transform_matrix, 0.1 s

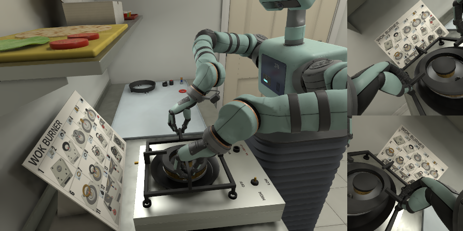R 497 193 165, 3 12 -99, 100 -4 2, 2, tips 11 31 104, 20 46 105, 6 46 105. L 498 390 163, 2 -15 -99, -100 3 -3, 2, tips 13 -32 104, 21 -46 105, 5 -47 105. Base. Camera 559 790 537, -6 -88 -47, -99 9 -4
right matrix: 0.033 0.999 0.028 0.497 0.992 -0.037 0.121 0.193 0.122 0.024 -0.992 0.165; gripper: 0.002; thumb: 0.011 0.031 0.104; index: 0.020 0.046 0.105; middle: 0.006 0.046 0.105
left matrix: -0.032 -0.999 0.025 0.498 -0.988 0.028 -0.152 0.390 0.151 -0.029 -0.988 0.163; gripper: 0.002; thumb: 0.013 -0.032 0.104; index: 0.021 -0.046 0.105; middle: 0.005 -0.047 0.105
base: 0.000 0.000 0.000

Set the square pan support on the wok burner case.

right matrix: 0.031 0.999 0.028 0.496 0.992 -0.034 0.122 0.193 0.123 0.024 -0.992 0.161; gripper: 0.000; thumb: 0.017 0.059 0.090; index: 0.016 0.028 0.096; middle: 0.005 0.037 0.100
left matrix: -0.035 -0.999 0.025 0.498 -0.988 0.031 -0.152 0.390 0.151 -0.030 -0.988 0.160; gripper: 0.000; thumb: 0.016 -0.060 0.090; index: 0.016 -0.029 0.097; middle: 0.004 -0.036 0.099
